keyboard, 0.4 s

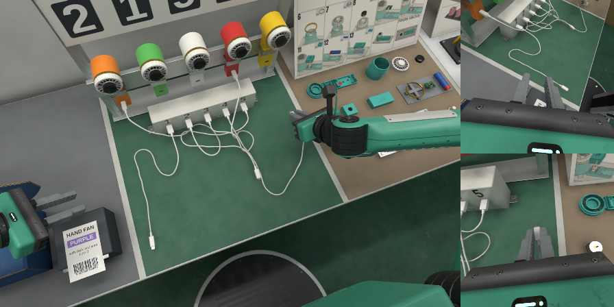R 203 704 400, -33 70 64, 89 0 45, 11. L -300 585 123, 59 64 49, 64 -1 -77, 27. Base. Camera 766, 2 93 37, 100 -3 0

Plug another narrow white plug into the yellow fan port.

R> a21 r76 w22 k4 e3 l2 x11
